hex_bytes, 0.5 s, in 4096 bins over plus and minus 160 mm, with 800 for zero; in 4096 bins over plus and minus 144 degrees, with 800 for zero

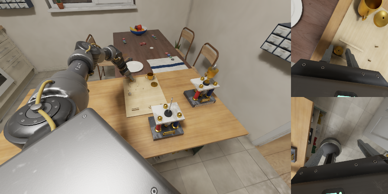R 578 372 53, 0 100 0, 76 0 -65, 110. L -119 594 762, 39 90 19, 45 -1 -89, 40. Base. Head 41 48. Camera 637, 0 74 67, 100 0 0

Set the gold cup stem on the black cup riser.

800800800800800800000801806802800800800B24800800800800800
